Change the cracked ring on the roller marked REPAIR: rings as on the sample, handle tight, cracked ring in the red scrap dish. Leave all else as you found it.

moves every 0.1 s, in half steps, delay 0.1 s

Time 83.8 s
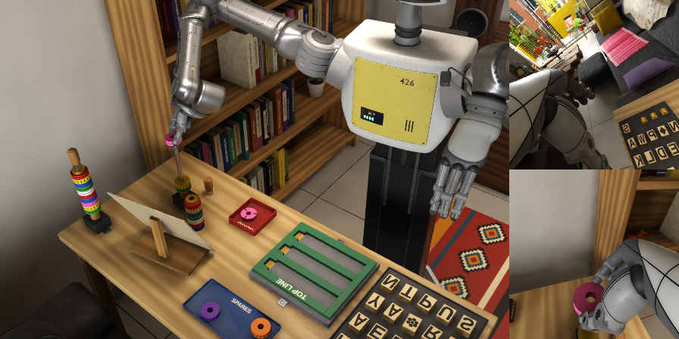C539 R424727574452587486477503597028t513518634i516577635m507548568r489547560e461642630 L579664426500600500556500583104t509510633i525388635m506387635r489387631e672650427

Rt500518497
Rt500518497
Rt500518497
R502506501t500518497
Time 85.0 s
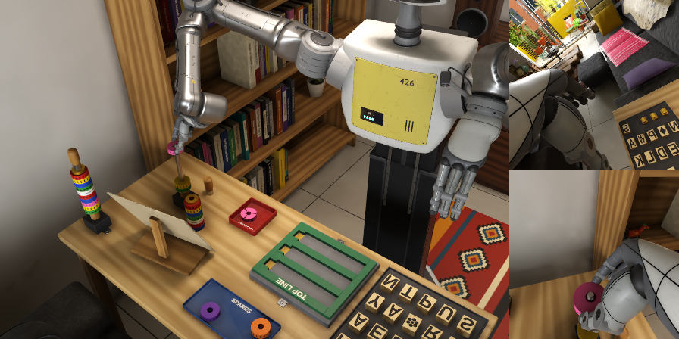C539 R424737574452587486477503597028t513518634i516577635m507548568r489547560e456643624 L579664426500600500556500583104t509510633i525388635m506387635r489387631e672650427

R504568501t499517497e462516429
R503568503t499518497e465522428
R505570504t499519497
R504564501t499518497
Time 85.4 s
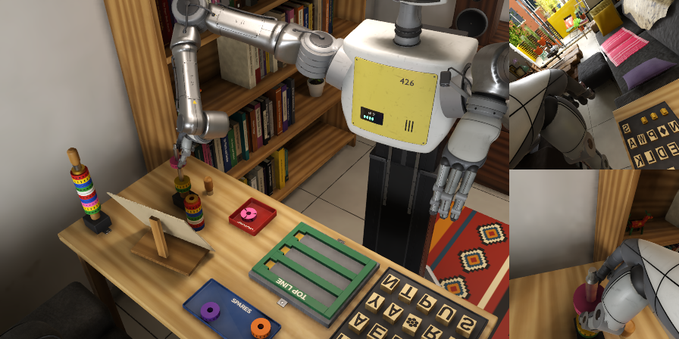C539 R424752574452587486477503597029t513518634i516577635m507548568r489547560e450646612 L579664426500600500556500583104t509510633i525388635m506387635r489387631e672650427

R504560501t499518497
R503548503t499519497
R504532501t499519497
R504518501t499518497
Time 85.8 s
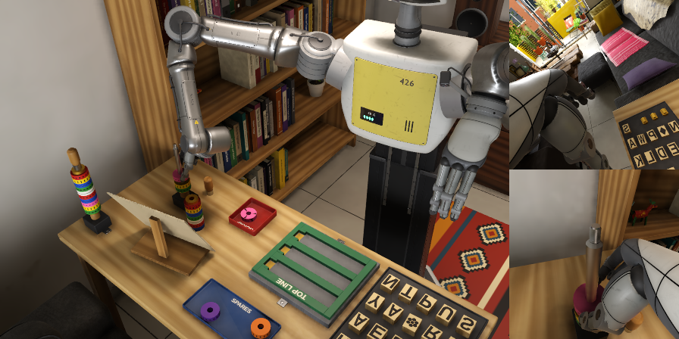C539 R424764574452586486477503597029t513518634i516577635m507548568r489547560e446653603 L579664426500600500556500583104t509510633i525388635m506387635r489387631e672650427

Rt499519497
Rt499519496
Rt499518497i503484497
Rt499519497
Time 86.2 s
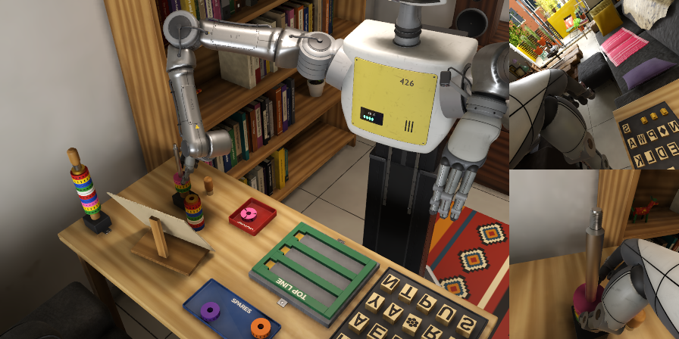C539 R424767574452587486477503597029t513518634i516577635m507548568r489547560e445654601 L579664426500600500556500583104t509510633i525388635m506387635r489387631e672650427

R503500503t499509499i501491499
R503500503500498500500t500499500i499500500
hold
R504500501500498500500i499501500
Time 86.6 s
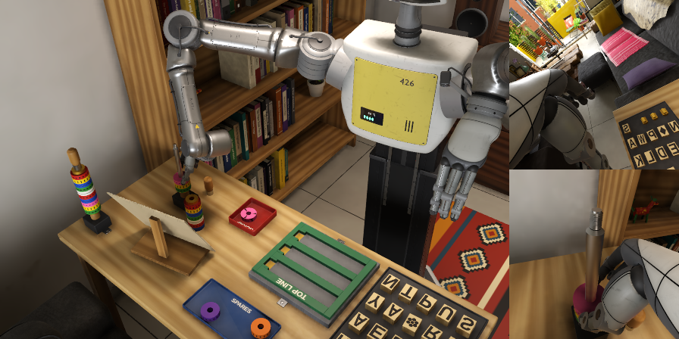C539 R424767574452587486477503597029t513518634i517578636m507548568r489547560e445654602 L579664426500600500556500583104t509510633i525388635m506387635r489387631e672650427

R510496503t500500499
R522488508t500499500i500501500
R535482510502502501500t499495500i500505499m500500501
R541480513t499493500i501510499m500499506r500498505
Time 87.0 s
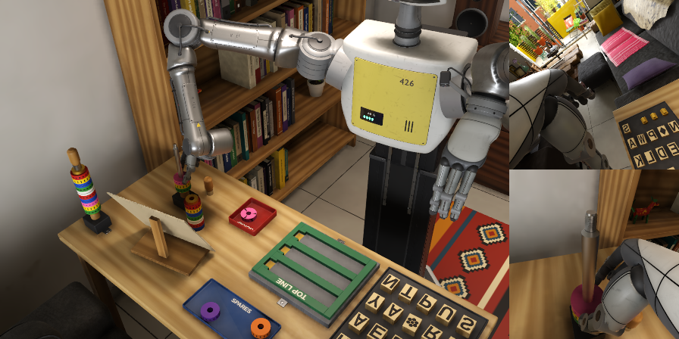C539 R426766574453587485475503597032t513516634i516580636m507548568r489547560e446653603 L579664426500600500556500583104t509510633i525388635m506387635r489387631e672650427

R548482508499502502500i500510500m500498508
R557488502497502503500t500498500m500499508r500499506
R560504489499500507500t500501500m500500506r500499506
R556530468498500512500e473554399
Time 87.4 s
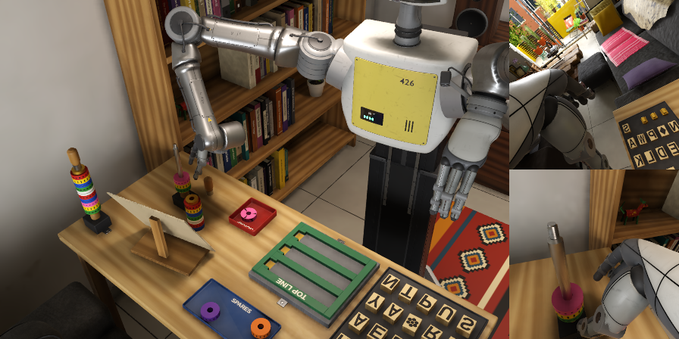C539 R436762576451586485477503597043t512509634i516590635m507546576r489545566e446653604 L579664427500600500556500583104t509510633i525388635m506387635r489387631e672650427

R553550450496500515500m500500502r500499503e475578372
R555562441495500516500m500500501e483594368
R556566440495500516500
R555566441496500517500r500500501
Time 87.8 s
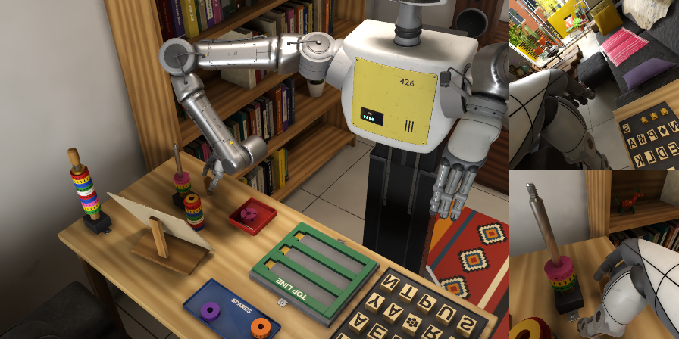C539 R447770566442580483476503597042t512511634i516591635m507547580r489544571e441669580 L579664426501600500556500583104t509510633i525388635m506387635r489387631e672650427

R543562447495500516500
R524554455496500512500
R502540466497500507500
R482528478
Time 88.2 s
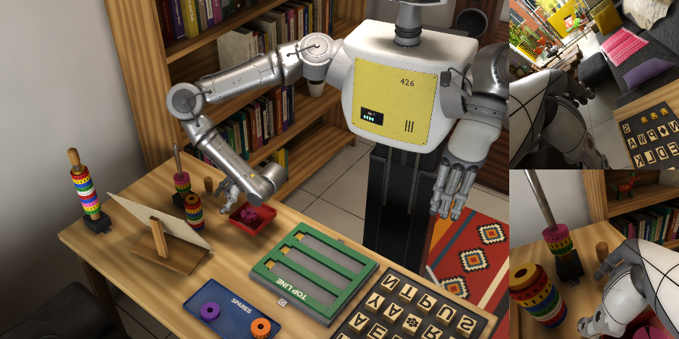C539 R455783554433572481476503597042t512511634i516591635m507547580r489544572e445689561 L579664426500600500556500583104t509510633i525388635m506387635r489387631e672650427

R479516488
R490506497500500500500
hold
hold
